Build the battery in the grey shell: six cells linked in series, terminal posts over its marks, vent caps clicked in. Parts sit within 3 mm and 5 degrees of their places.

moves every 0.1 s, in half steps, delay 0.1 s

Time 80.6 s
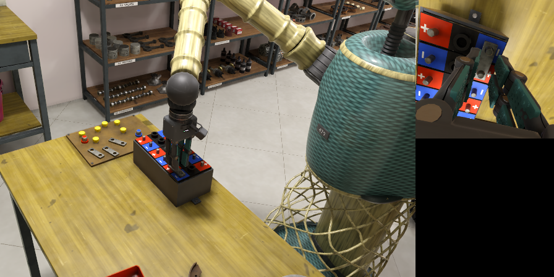C535 R495668475500600499428499430023e508567587

R467478569500464500500e503516578
R464492574500462500500e502522580
R464498578502462501500e503526578
R464500578502462501500e506528577
R464504578501462498500e508530574
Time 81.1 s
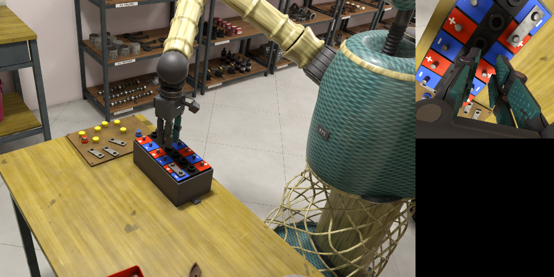C535 R485666496499600498457498410023e509573609

R464506578501462498500e509530572
R465510577502462501500e511530569
R463512576502462501500e512532567
R463516576500462500500e512534563
R464522574500462500500e513534561
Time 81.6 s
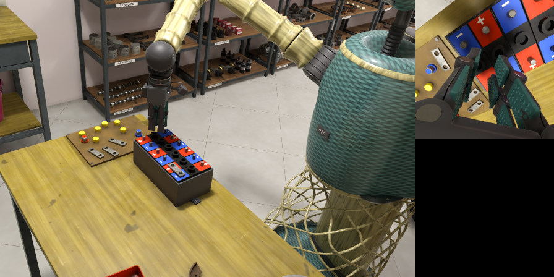C535 R474668517500600498492498400023e512582628

R467530573502462501500e514536556
R469538570502462501500e512538551
R470548564502462501500e510538543
R474556557500462500500e508538537
R480566542500462500500e501540526
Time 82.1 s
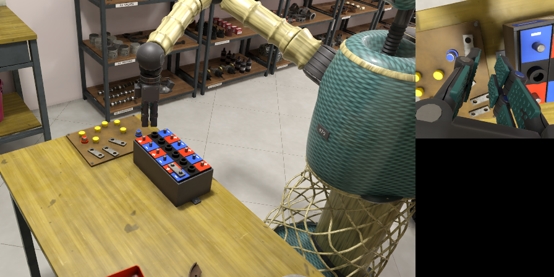C535 R466680536500600498528499404023e515593642

R486574531502464501500e495538513
R492566518502470501500e494530506
R498550508499480502500
R500524500499490502500
R501506498
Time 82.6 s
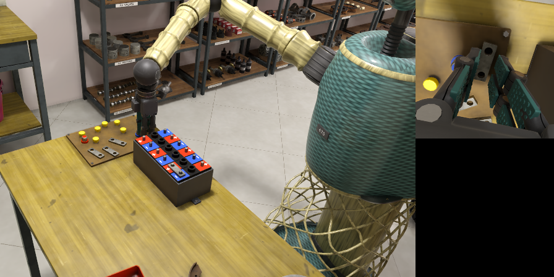C535 R463695541499600498550499413023e514600644

hold
hold
R493504496
R486510492
R489514491
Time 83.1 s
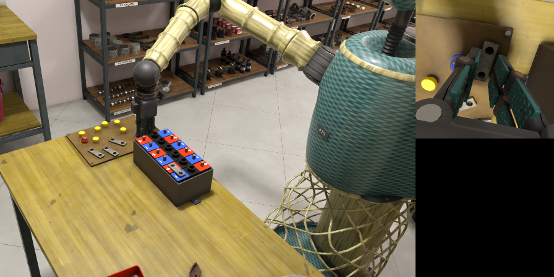C535 R461697539499600498550499413023e513600642

R494516494
R499514497
R501512498
hold
hold
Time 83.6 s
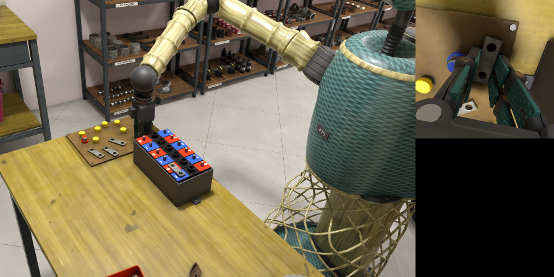C535 R461700539499600499550499413023e511601641

R500498500
hold
R500500500500500500477
hold
hold
hold
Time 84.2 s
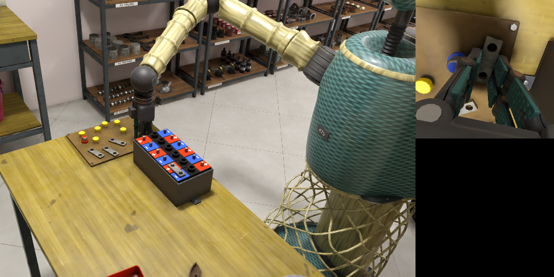C535 R461700539499600498550499413020e511601641

hold
hold
R501476498500504500500
R502452497500510500500e508486507
R506434494500522500500e510478506
R510430490501534498500e509474501
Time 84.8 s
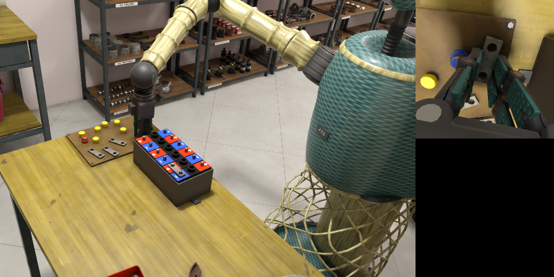C535 R461693539499600498545499411020e513598642

R515428481501538498500e509466496
R523432476502538501500e507466492
R530440469502536501500
R535448463500538500500
R541456457499538497500
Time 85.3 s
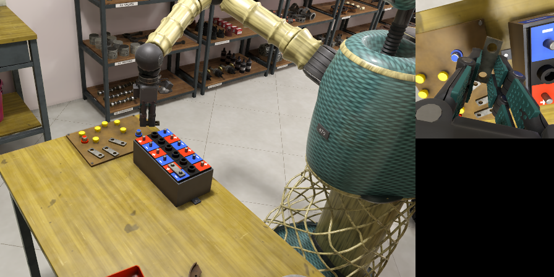C535 R467676533499600499511499401020e515588639

R545462454500538500500
R546470453500538500500e496472470
R550476450500538500500e495476469
R551484448498536499500
R552486447498536499500
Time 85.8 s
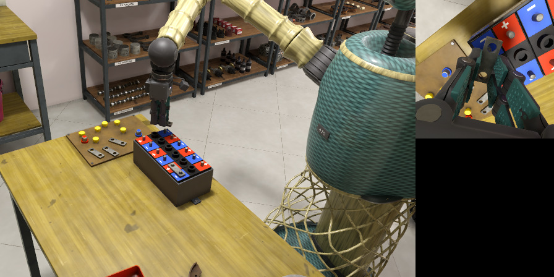C535 R481667519499600499472499404020e514580631

R552490447500538500500e493470457
R552494447500538500500
R552498447498538499500
R551500448498538499500e496474451
R551506448498538499500e493478448
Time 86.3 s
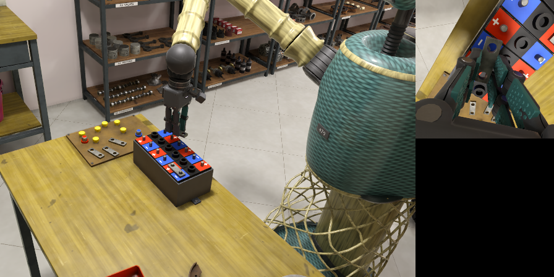C535 R496666504499600499440498420020e513571617

R546516453500536500500e493478445
R533526466500528500500e493488457
R520530482498520499500
R507518495498510499500
hold
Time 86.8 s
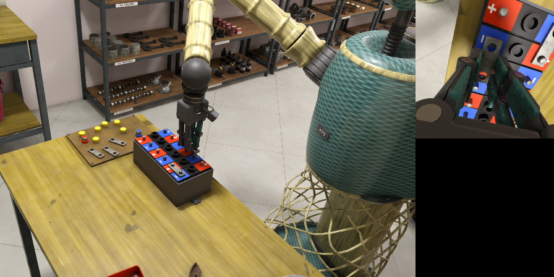C535 R503672496499600499423499436020e511568607

hold
hold
R498500499
R499504497
R501508498
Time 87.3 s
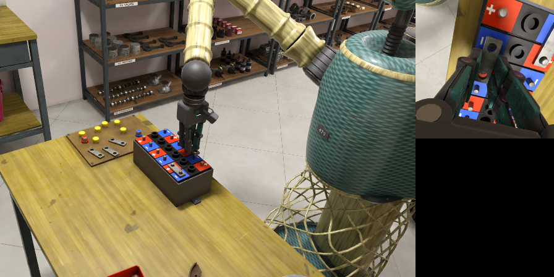C535 R503672496499600499423499436020e511568607

R501508498
R500508500
R500508500
R500510500
R500510500
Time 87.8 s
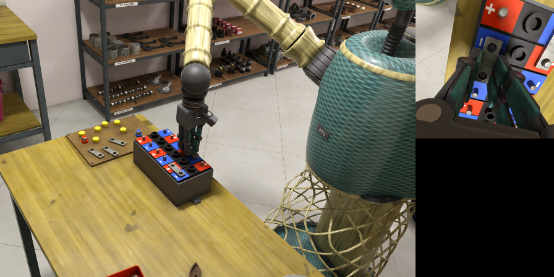C535 R503675496499600499423499436020e510569606

R502508501
R503508499
R501506498e496508500
hold
R500500500
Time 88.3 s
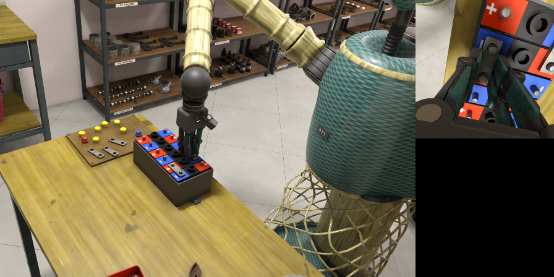C535 R503677496499600499423499436020e509570606

hold
hold
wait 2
R500502500500500500510
R500502500500500500503
hold
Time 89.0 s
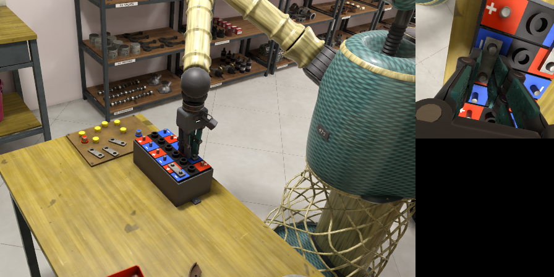C535 R503677496499600499423499436029e509570606

hold
hold
hold
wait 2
R501468498
R495440501e515480518
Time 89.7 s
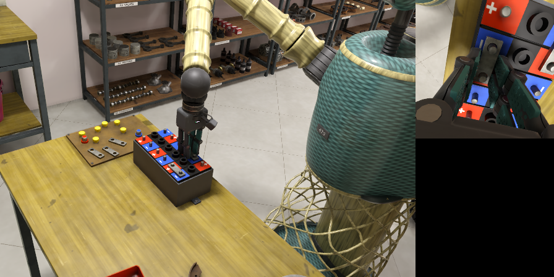C535 R503675496500600499423499436023e510569606

R463440511500496500500e512494530
R429460523500492500500e504510533
R406482531500492500500e499520530
R400494532500492500500e493526524
R400502532500490500500e490530517
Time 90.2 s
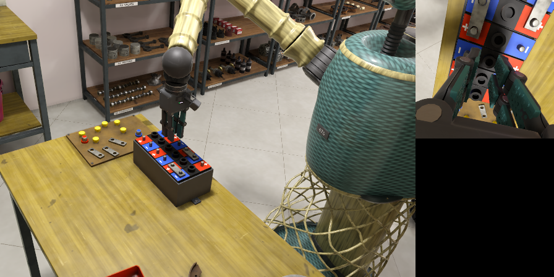C535 R481665503500600498428499431023e511572614

R399506531502490501500e489528512
R400514532502490501500e486530504
R400520532502490501500e486530504
R403528532499490502500e483534497
R404538530499490502500e482536494
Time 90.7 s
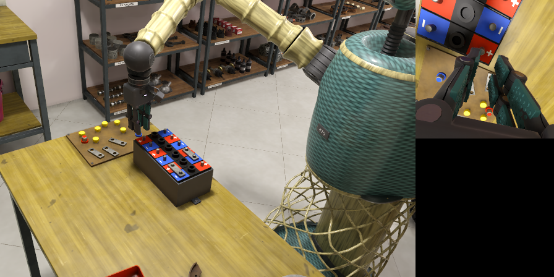C535 R456669511500600499434499425023e507580616

R412552528501492503500e480540491
R423566525501492503500e477544487
R441580519501490503500e477546484
R457588514501490503500e478546485
R478576506500494500500e484538488
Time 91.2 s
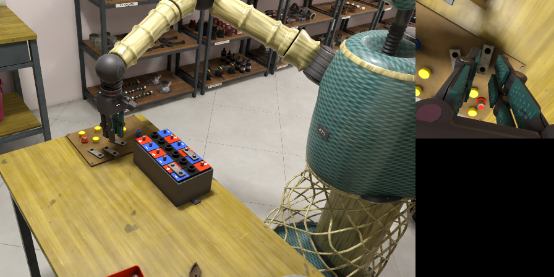C535 R437688518500600499440499420023e501592613

R495554501499496502500e490526494
R501526498
R503506499
hold
hold
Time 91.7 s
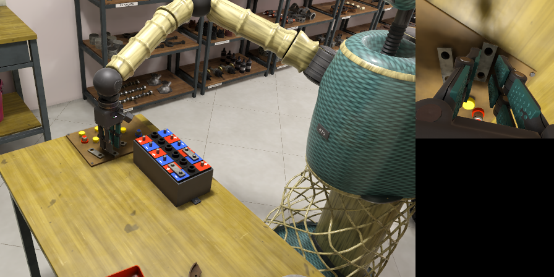C535 R436695518499600498442498419023e500596612

R500512500500500500504
R501522498
R501524498
R501516498
R500508500
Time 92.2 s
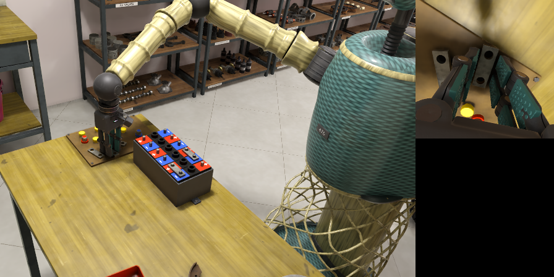C535 R436700518499600498442498419027e499597611

hold
hold
R503498499
R503498499500500500473
hold
hold
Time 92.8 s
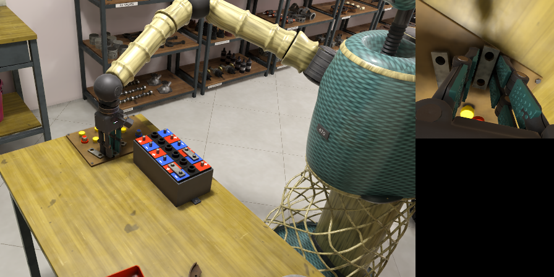C535 R436700518499600498442498419022e499597611

hold
hold
hold
R501478498
R502452497500502500500e508482507
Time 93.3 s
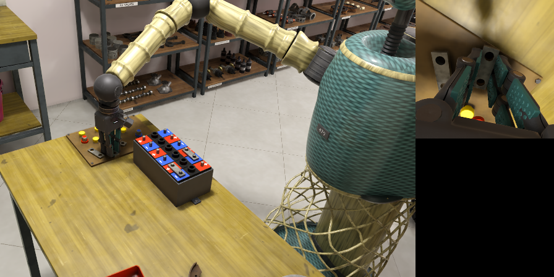C535 R436700518499600499442498419020e500597611

R508426493500506500500e511472509
R520412489501510498500e515460506
R535410476502512501500e517454503
R550420466502512501500
R566436457501510498500
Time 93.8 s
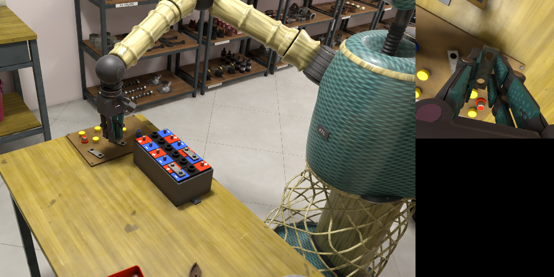C535 R442679514499600499436498423020e504586613

R574450453499510497500
R581466448500512500500e509468484
R584478447500512500500e507474481
R584488447501512498500e506472473
R587492446499512497500e505472468
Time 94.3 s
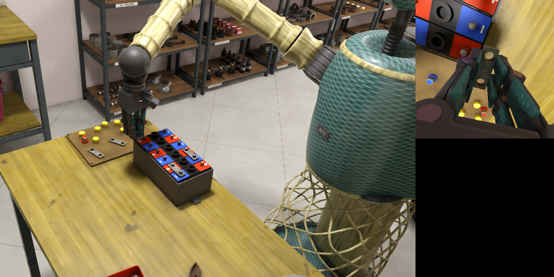C535 R463669501499600499428498431020e507576607

R584500447498510499500e503476467
R576506452500510500500e501482466
R551516467
R527520481498504499500
R511514493
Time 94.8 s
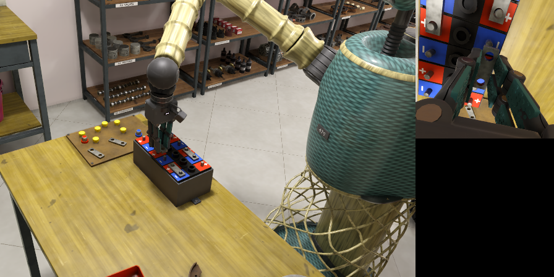C535 R482671489499600499423499437020e507572600

hold
hold
hold
R500502500
R500506500
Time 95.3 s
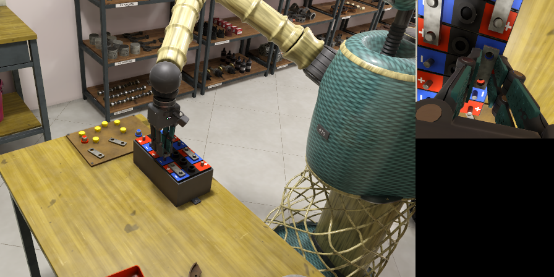C535 R483672489499600499422499438020e507572600

R500508500
R501508498
R501508498
R500508500
R502508501
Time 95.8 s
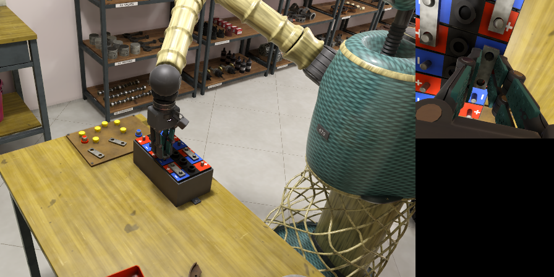C535 R483674489499600498422499437020e506573599

R502508501
R500508500
R501508498
R501506498
hold
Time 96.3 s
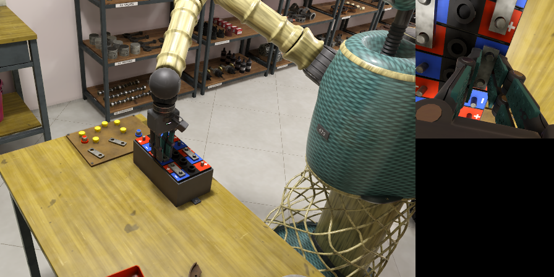C535 R483677489500600499422499437020e506574598

R500500500
hold
hold
R500500500500500500510
R500500500500500500503
hold
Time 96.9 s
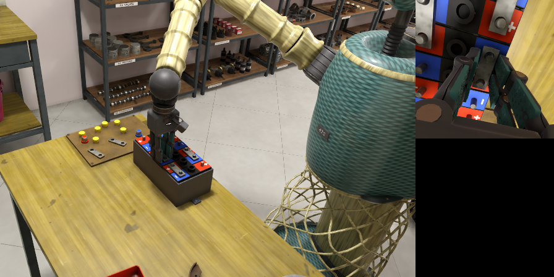C535 R482677489500600499422499438026e506574598

R501500498
hold
hold
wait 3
R500472500e505494507
R494446503500498500500e510486515
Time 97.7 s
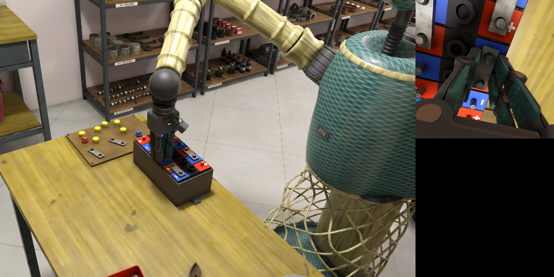C535 R482675489500600499422499437023e506573599

R465444517500496500500e509492521
R435460529500492500500e502506524
R414480536501490498500e496518523
R411494538501490498500e493524517
R412504537502490501500e490528513
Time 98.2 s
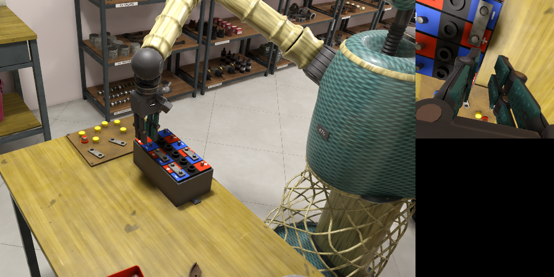C535 R465666497501600499427499432023e506575605

R411508538501490503500e490528510
R411512538499490502500e489528507
R411518538500490500500e487530502
R414528536502490501500e485534498
R418538534501490503500e482538494
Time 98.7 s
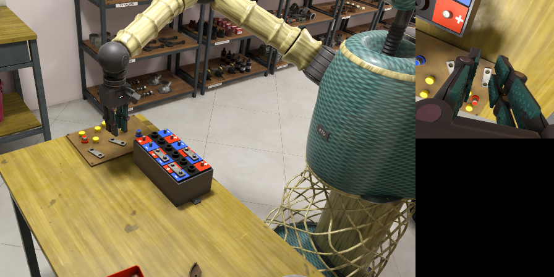C535 R440670507501600499434500425023e503584606

R426552531501490503500e482540492
R437566526501492503500e481546489
R455578518499492502500
R475582511499490502500
R491568504501492503500
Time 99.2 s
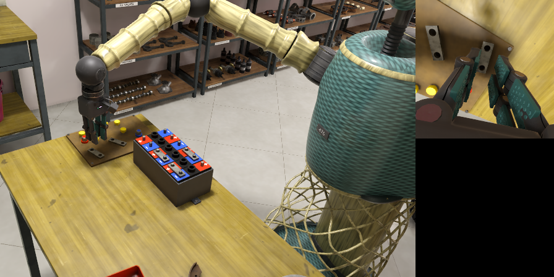C535 R425689514500600499440499420023e498596603

R500548500e493522496
R501524498500498500500
hold
hold
hold
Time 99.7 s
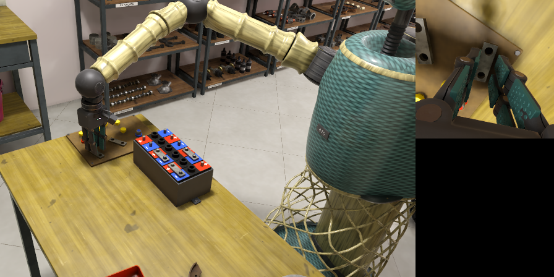C535 R425695514500600499442499418023e497599603

R503510499499500502504
R503522499
R501524498
R501516498
hold
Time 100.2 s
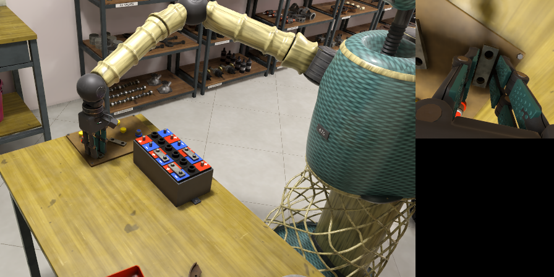C535 R425700514499600498442498418027e496601602

R500500500
hold
R501500498
R503498499502500501473
hold
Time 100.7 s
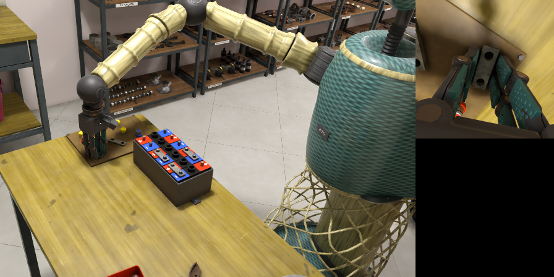C535 R425700514499600499442499418027e496601602

R501498498
hold
hold
hold
R501478498e501498505
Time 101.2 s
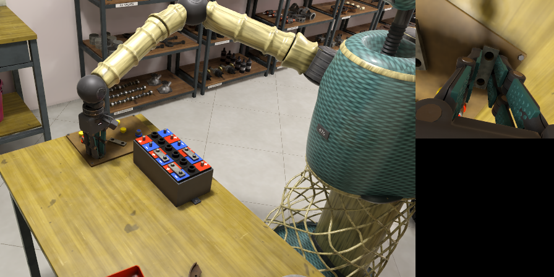C535 R425700514499600499442499418020e496601602

R503452499500502500500
R513426498500506500500
R527412497500508500500e518452517
R546412497501510498500e522452526
R564424498501510498500e525454533
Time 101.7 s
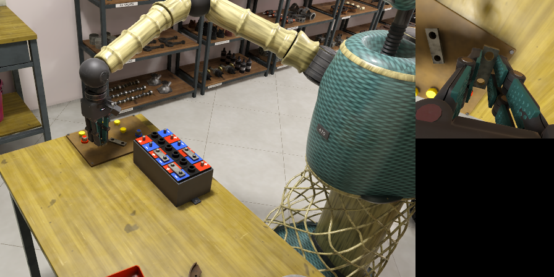C535 R431681513499600499438499422020e500591607

R579438495500510500500e527456537
R589450494500508500500e527460537
R596464493499508497500e525464533
R601476494499510497500e524468530
R602484495501510498500e522474526
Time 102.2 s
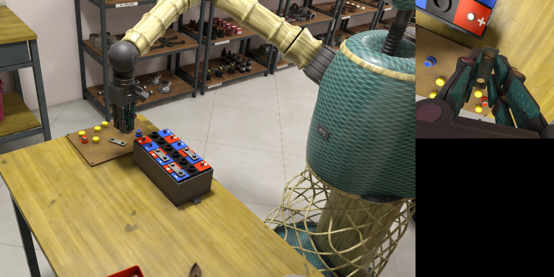C535 R455669512499600499431498428020e507580616

R602488495501510498500e521476524
R603492493499510497500e518478520
R603498493499510497500e518480517
R600504495501508498500e515482511
R591510495501508498500e510486506
